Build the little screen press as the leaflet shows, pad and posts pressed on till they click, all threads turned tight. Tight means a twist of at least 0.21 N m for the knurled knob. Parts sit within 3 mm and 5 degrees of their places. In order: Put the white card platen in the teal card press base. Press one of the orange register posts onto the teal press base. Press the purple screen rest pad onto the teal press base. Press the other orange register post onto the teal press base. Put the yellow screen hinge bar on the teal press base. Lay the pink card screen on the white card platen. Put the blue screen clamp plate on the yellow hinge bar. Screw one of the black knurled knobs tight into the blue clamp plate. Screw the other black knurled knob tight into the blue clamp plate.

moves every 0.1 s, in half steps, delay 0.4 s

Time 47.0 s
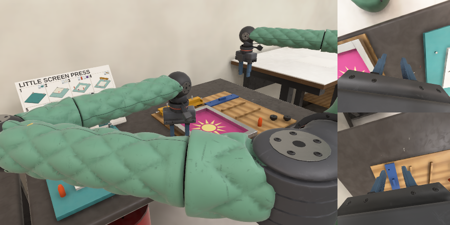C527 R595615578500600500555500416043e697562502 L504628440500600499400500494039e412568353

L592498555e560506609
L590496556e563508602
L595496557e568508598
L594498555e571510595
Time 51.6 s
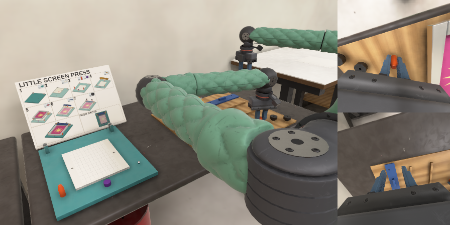C527 R595615578500600500555500416043e697562502 L593643492500600500400500493017e480578437

L410476453e421496448
L405490450e419500440
L402496448e420504436
L404500448e423510433
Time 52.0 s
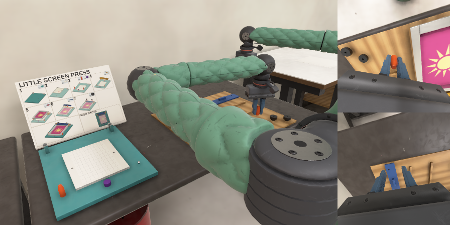C527 R595615578500600500555500416043e697563502 L586628489500600501400500493017e474569434

L404498448e424506426
L406498447e428506425
L405498450e433504422
L403496450e431502414
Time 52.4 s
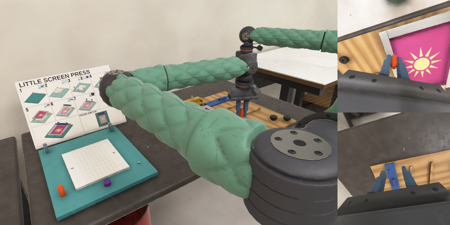C527 R595615578500600500555500416043e697562502 L565627479500600501400500493017e456567421

L404500446e439508414
L404496448e443508411
L405496450e446508408
L405498450e452502407
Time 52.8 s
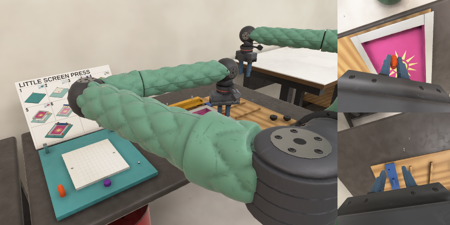C527 R595614578500600500555500416043e697562502 L544627468500600501400500493017e439567404

L406498447
L405496450
L405496450
L402498448e468504397
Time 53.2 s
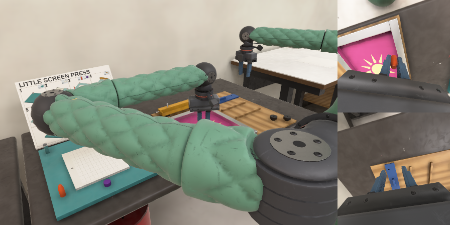C527 R595615578500600500555500416043e697562502 L523627458500600501400500493017e425567383

L404498448e472502396
L407498449e480502402
L407498449e484504403
L402498448e487504398
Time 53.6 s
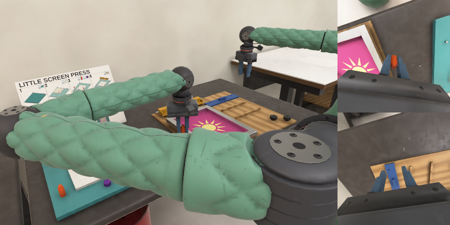C527 R595615578500600500555500416043e697563502 L502627448500600501400500493017e414568360

L405500450
L405510450
L428522460
L461534477
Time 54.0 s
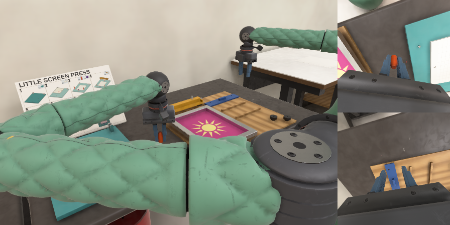C527 R595615578500600500555500416043e697563502 L481627437500600501400500493017e409568336

L485532491
hold
L502502500
hold
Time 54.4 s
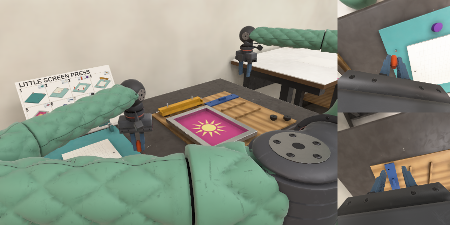C527 R595614578500600500555500416043e697563502 L463630429500600501400500493017e408569316

L501496498
hold
hold
L502498500
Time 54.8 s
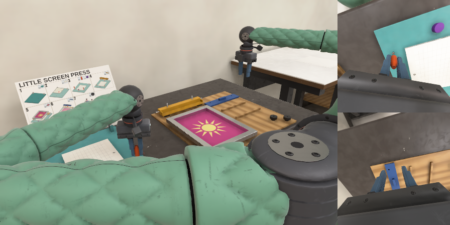C527 R595615578500600500555500416043e697563502 L462634428500600500400500493017e408571314

hold
hold
hold
hold
hold
